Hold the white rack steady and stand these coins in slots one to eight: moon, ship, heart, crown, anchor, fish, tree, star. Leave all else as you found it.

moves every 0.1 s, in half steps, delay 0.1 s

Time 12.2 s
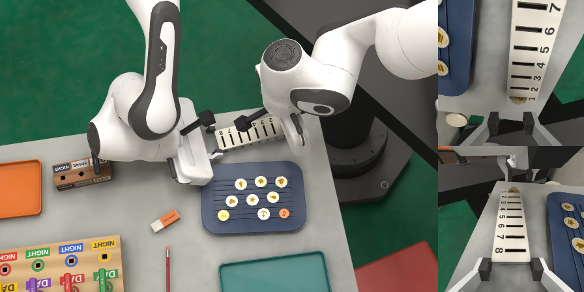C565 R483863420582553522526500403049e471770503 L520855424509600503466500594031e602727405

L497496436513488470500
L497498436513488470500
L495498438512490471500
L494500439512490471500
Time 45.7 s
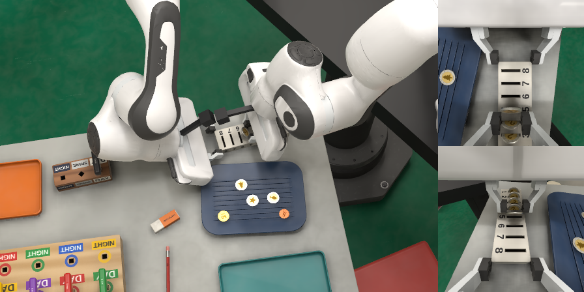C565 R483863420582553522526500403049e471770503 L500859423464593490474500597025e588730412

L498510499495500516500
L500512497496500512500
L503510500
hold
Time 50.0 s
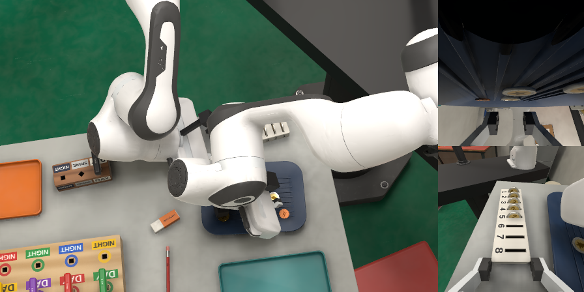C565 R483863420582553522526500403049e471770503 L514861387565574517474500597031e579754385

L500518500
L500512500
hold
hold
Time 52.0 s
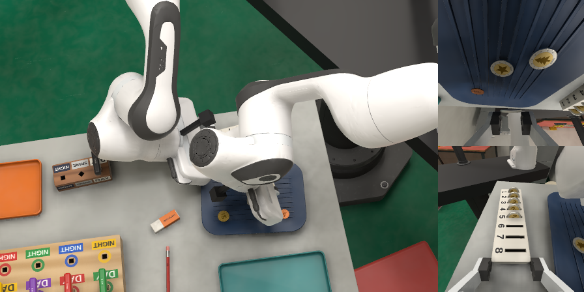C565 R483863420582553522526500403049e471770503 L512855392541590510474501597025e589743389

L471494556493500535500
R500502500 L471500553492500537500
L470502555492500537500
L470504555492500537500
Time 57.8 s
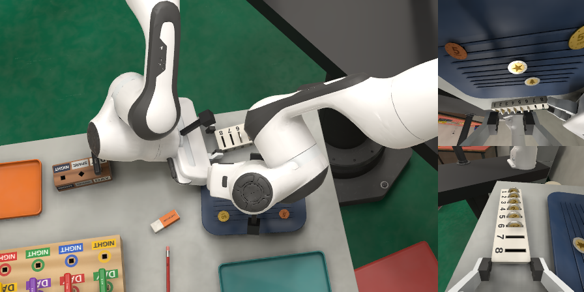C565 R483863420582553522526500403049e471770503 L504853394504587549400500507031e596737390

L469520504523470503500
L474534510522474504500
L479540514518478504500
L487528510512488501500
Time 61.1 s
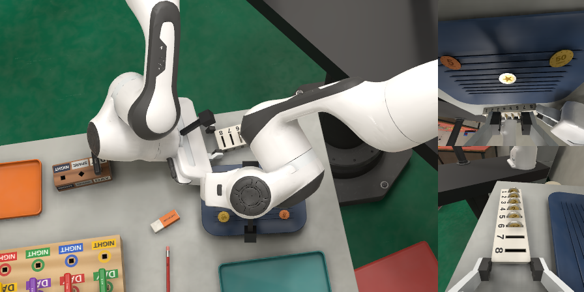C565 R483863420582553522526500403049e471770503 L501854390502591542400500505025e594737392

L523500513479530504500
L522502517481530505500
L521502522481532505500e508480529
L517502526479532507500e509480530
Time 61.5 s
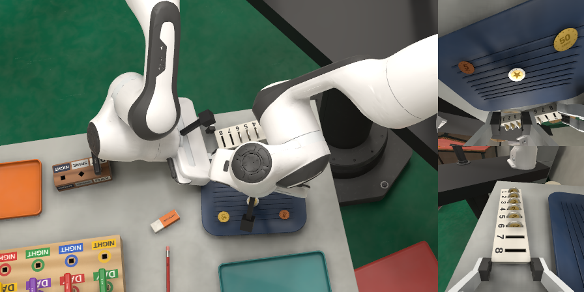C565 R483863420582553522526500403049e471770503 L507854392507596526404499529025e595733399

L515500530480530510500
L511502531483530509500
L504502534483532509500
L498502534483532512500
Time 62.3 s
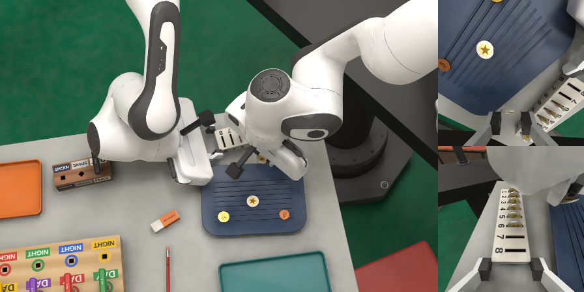C565 R483863420582553522526500403049e471770503 L508855407496600496430500571025e596727411

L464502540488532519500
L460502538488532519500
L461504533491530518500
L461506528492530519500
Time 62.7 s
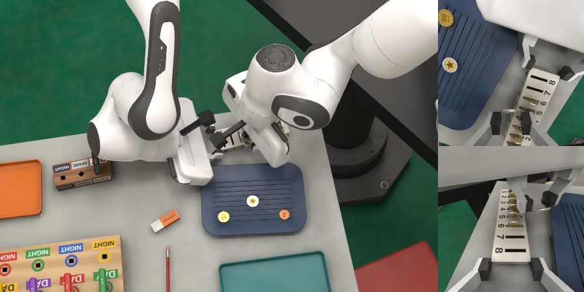C565 R483863420582553522526500403049e471770503 L500855416482598489449501586025e592728413

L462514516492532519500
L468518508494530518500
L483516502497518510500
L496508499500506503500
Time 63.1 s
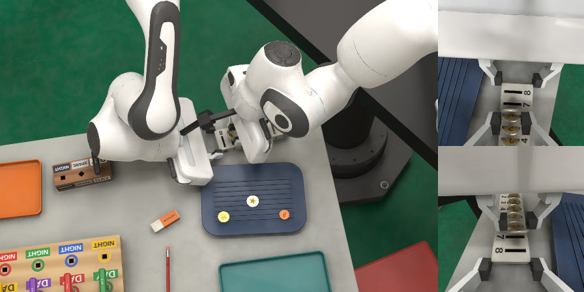C565 R483863420582553522526500403049e471769503 L492858420465593489471501596025e585732412

hold
hold
hold
L498504499497500510500e492506501
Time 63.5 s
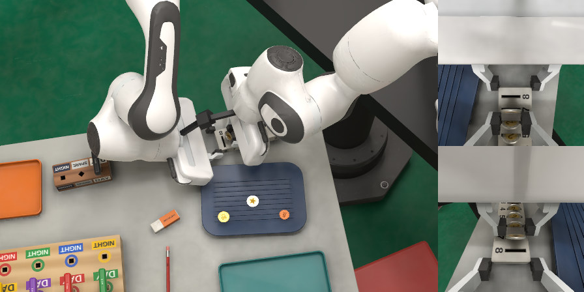C565 R483863420582553522526500403049e471770503 L491859420464593490474500597025e584733411

L497510500496500518500e483510505
L500512500499502512500e485508503
L503510500
L503508500
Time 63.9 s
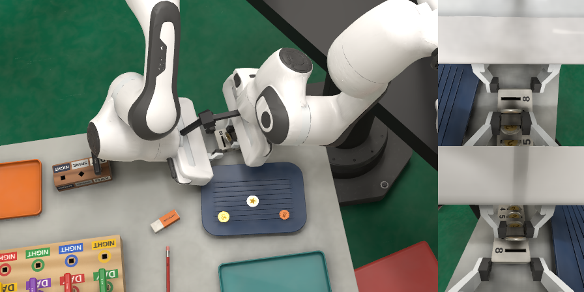C565 R483863420582553522526500403049e471770503 L491860420456589489474500597025e581735412

hold
hold
L503498502501498493500
L505498504501498488500
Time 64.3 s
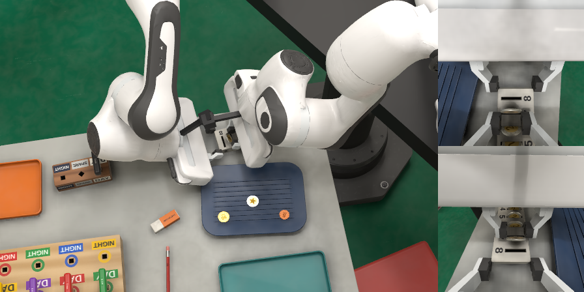C565 R483863420582553522526500403049e471770503 L491861420456589489475500597025e581735412

L506498502504500482500
L506500499507500478500e516498477
L506500499507500478500
L503502500504500478500
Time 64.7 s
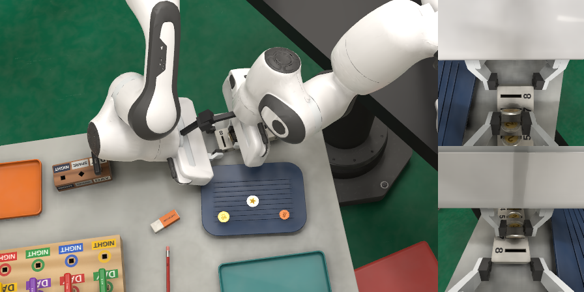C565 R483863420582553522526500403049e471770503 L492861421469595492474500597025e583734410

L503504502505500481510
L503504502503498490506
hold
L500500500
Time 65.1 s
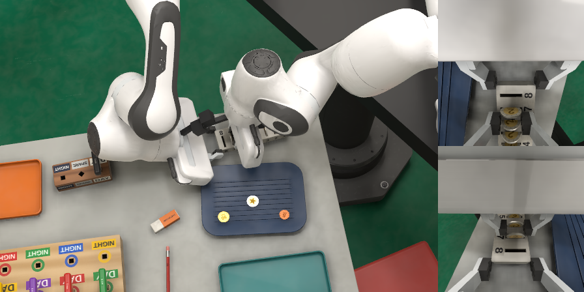C565 R483863420582553522526500403049e471770503 L493861421481598495474500597025e584735406

hold
hold
hold
hold
L507484501501484498500
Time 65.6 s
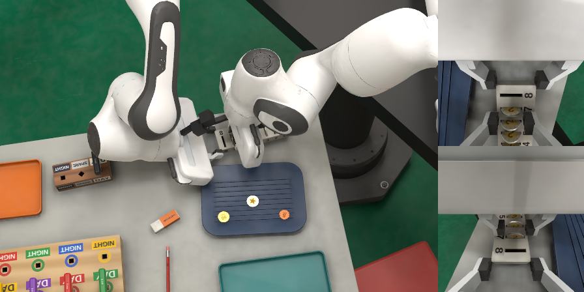C565 R483863420582553522526500403049e471770503 L493861421481598495474500597031e584735407

L514468498502468497500
L528466487503466492500
L543478471507468485500
L548488459510470480500
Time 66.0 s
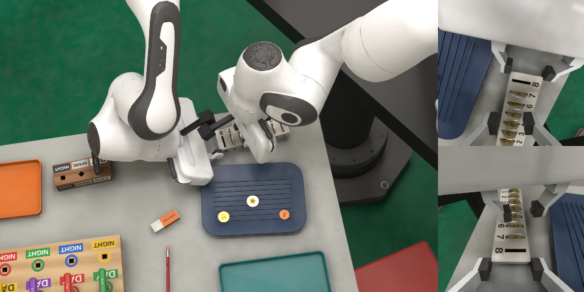C565 R483863420582553522526500403049e471770503 L498856419487599493453500588031e589731410

L545494452513472477500
L542498444516474477500
L536498444517474478500
L525498449519474479500
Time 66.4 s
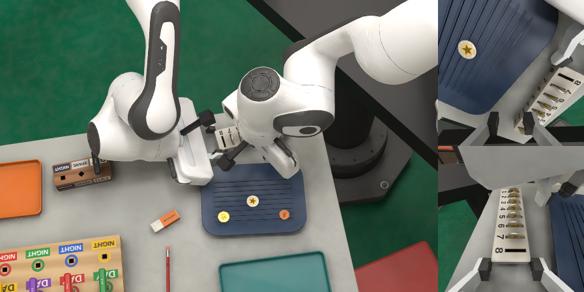C565 R483863420582553522526500403049e471770503 L508854408503600503435500576031e595728410

L515496451520474480500
L505498451520474480500
L499498453520472480500
L491498457521472483500
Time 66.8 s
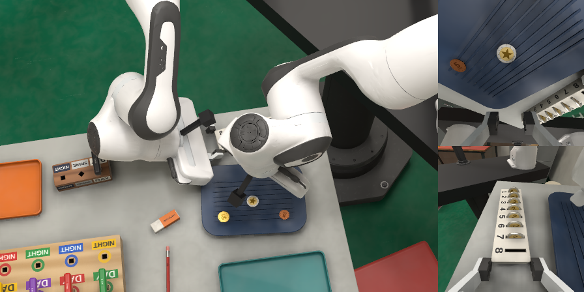C565 R483863420582553522526500403049e471770503 L511854397516597520421500561031e596730403

L487498462524474486500
L484500465524476486500
L483500466524474489500
L480508477524474489500
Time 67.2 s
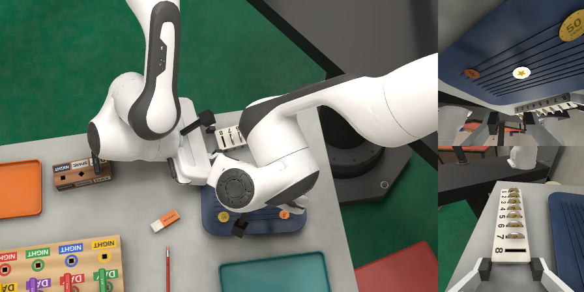C565 R483863420582553522526500403049e471769503 L508853389520589541410500543031e593737392

L480518484526474490500
L477532500527476491500
L482538506526478493500
L488528509515486497500
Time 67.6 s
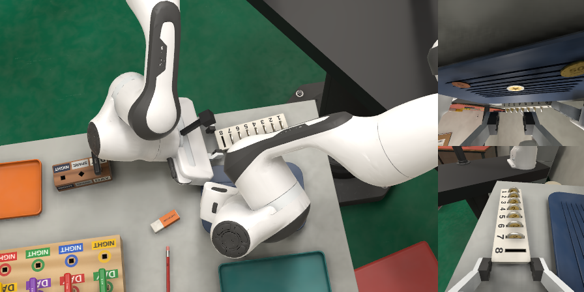C565 R483863420582553522526500403049e471770503 L503858386516577561403500525031e590747383

L496512502
hold
L500502500500500500500
hold
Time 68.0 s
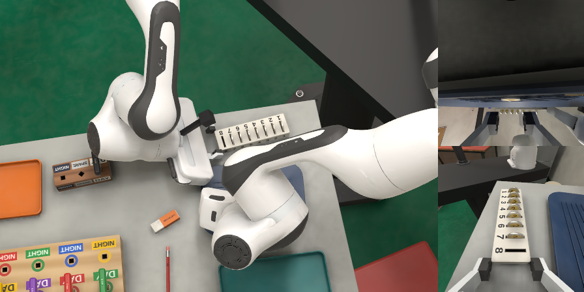C565 R483863420582553522526500403049e471770503 L502861387514575565402500521031e589752380

hold
L501508498
L501518498
L501518498
L498512499
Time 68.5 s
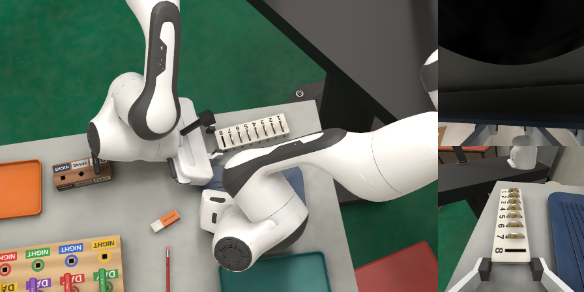C565 R483863420582553522526500403049e471770503 L502863387514574565402500521031e588753379

hold
hold
L502502501500500500492
Le505504494
hold
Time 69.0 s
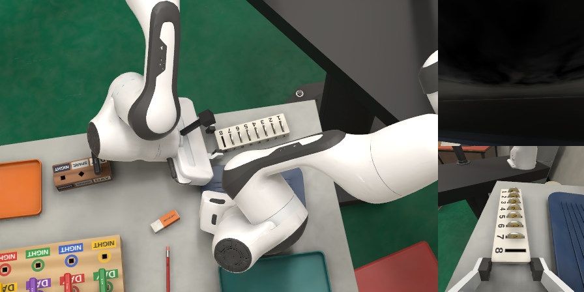C565 R483863420582553522526500403049e471770503 L502864386514575565402500521031e588754379

L500502500
L500502500500500500495
hold
L500502500500500500495
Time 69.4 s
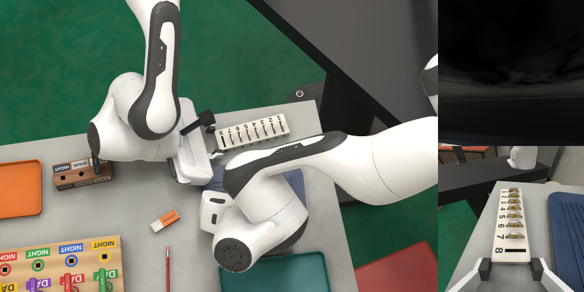C565 R483863420582553522526500403049e471770503 L502864387514574565402500521025e589754378

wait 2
L501484498489498501500
L503466500476496504500
L509452505468502508500
L517456508467508507500
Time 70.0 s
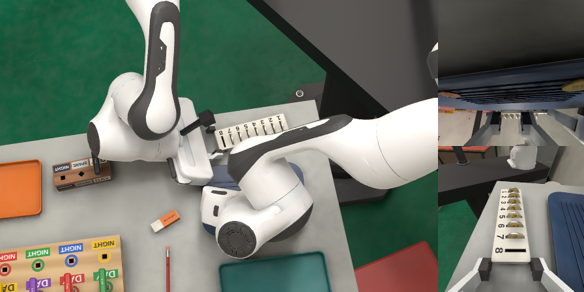C565 R483863420582553522526500403049e471770503 L503859387511582556402500520025e590748382

L517468514467514507500
L517482521468520508500
L517494526470522509500
L515498530473524509500
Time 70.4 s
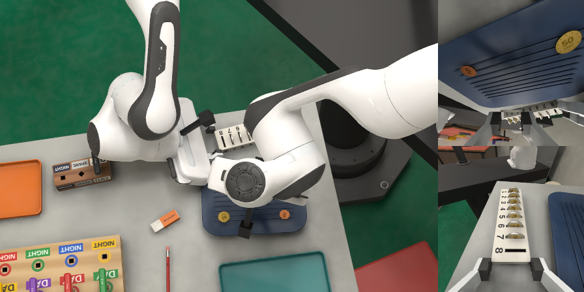C565 R483863420582553522526500403049e471770503 L507853390511594533405500532025e594735395

L512502530474524510500
L511504531475526513500
L510504533476526514500
L504504534476526514500
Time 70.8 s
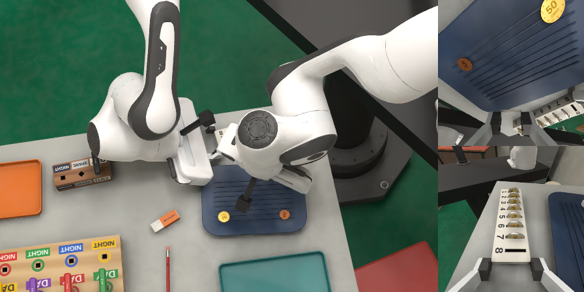C565 R483863420582553522526500403049e471770503 L509854397506599511413500550025e596729406

L498504534478526516500
L492504537479526517500
L484504536479526517500
L476504537481526518500
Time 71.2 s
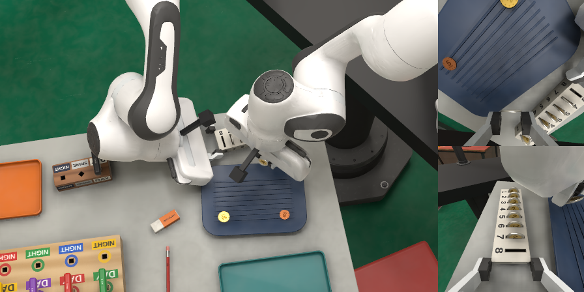C565 R483863420582553522526500403049e471770503 L508854405495600494425500566025e596726413

L469502537484528518500
L463504537485528519500
L457504535487528520500
L456502534487530520500
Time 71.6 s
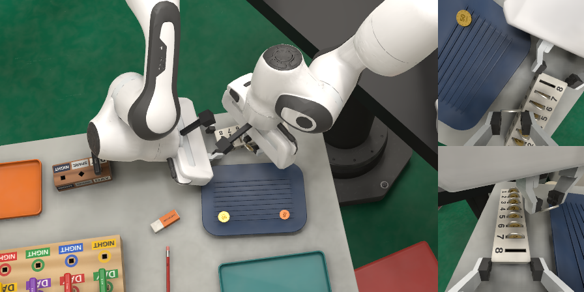C565 R483863420582553522526500403049e471770503 L501855414478596484441500581025e592727416

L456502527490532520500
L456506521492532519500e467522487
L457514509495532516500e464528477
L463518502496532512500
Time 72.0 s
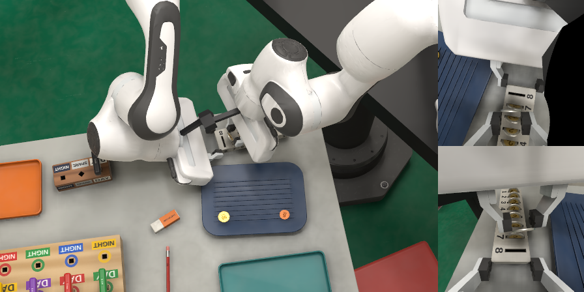C565 R483863420582553522526500403049e471770503 L491856419460590484462500593025e586731415

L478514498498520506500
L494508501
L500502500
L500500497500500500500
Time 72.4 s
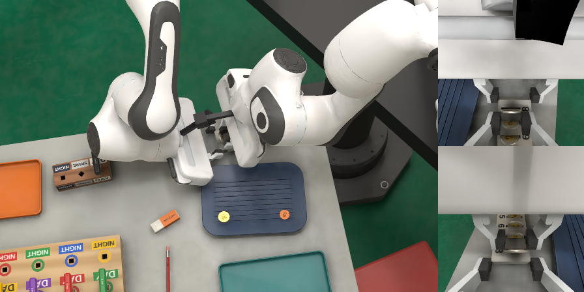C565 R483863420582553522526500403049e471770503 L487859419455588488474500597025e580735412

hold
L500500500
hold
L500504500
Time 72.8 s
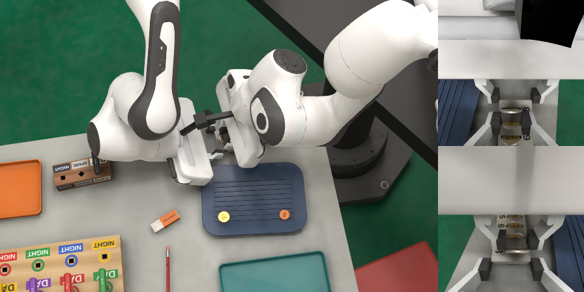C565 R483863420582553522526500403049e471770503 L487859419455588488474500597025e580735412

L500508500
L500510500
L500508500
L503506500
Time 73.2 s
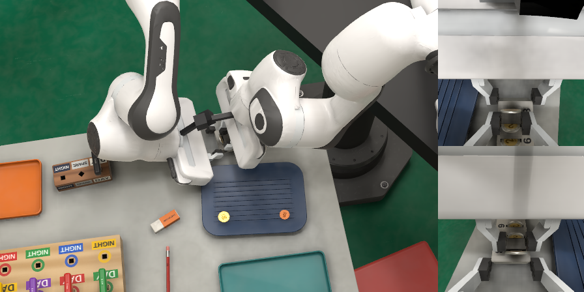C565 R483863420582553522526500403049e471770503 L487860419455588488474500597025e580736411

L503506500
hold
hold
L503500502502500491500
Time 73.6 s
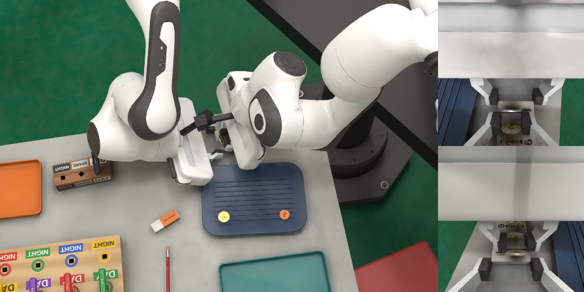C565 R483863420582553522526500403049e471770503 L487861419455588488474500597025e579737411

L503500502505500481500e511496493
L506500502506500479510
L506500499504500488506
hold
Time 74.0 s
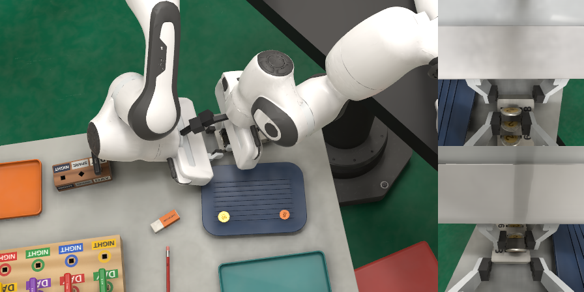C565 R483863420582553522526500403049e471770503 L488861419466594491474500597025e581736409

hold
hold
hold
hold
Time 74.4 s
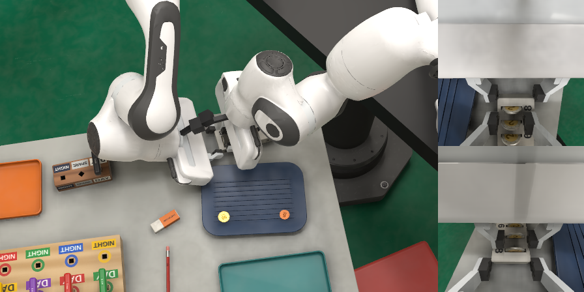C565 R483863420582553522526500403049e471770503 L488861419467594491474500597031e581736409

hold
R500502500500500500521 L509486502
L519470505500500500539
L527452508
L531442509
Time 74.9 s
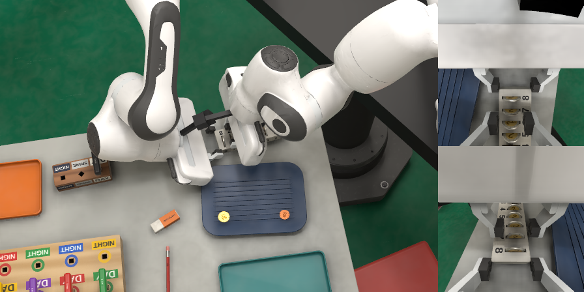C565 R483863420582553522526500403049e471770503 L491856420466594491474500597031e584733411

L534432509
L534432509
R494494498 L528440507
R484488495 L519456505
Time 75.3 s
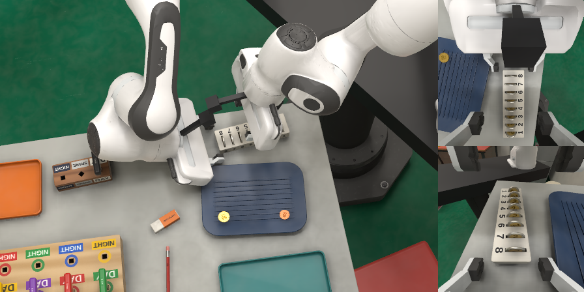C565 R483863420582553522526500403070e471770503 L498842422466594491474500597070e599723421

R468474493 L510478503
R457458490
R453444486 L500498497
R457440490
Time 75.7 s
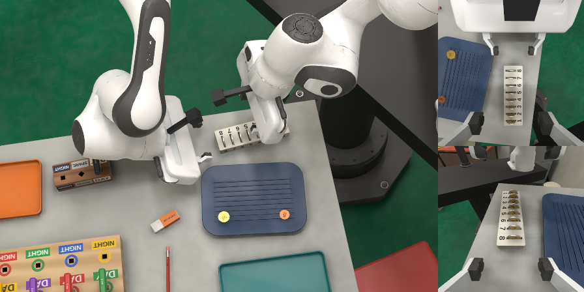C565 R476856418582553522526500403070e470770504 L500838423467594491474500597070e605720430

R468448493
R479464494 L500500500
R491482498
hold
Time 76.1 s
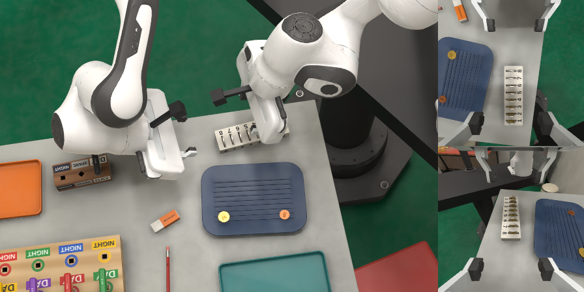C565 R469846416582553522526500403070e468770505 L500837423467594491474500597070e605720430

hold
hold
hold
hold
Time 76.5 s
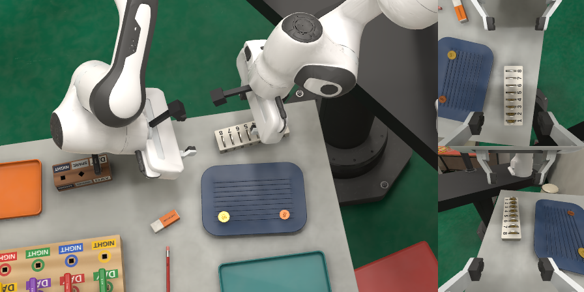C565 R469846416582553522526500403070e468770505 L500837423467594491474500597070e605720430

hold
hold
hold
hold
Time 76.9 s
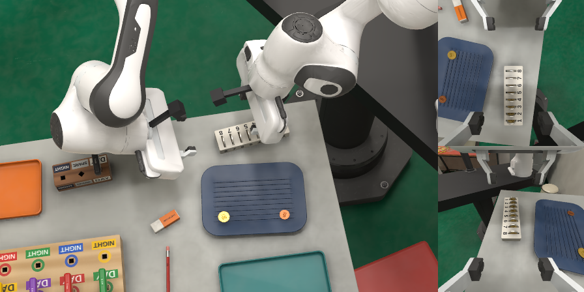C565 R469846416582553522526500403070e468770505 L500837423467594491474500597070e605720430

done
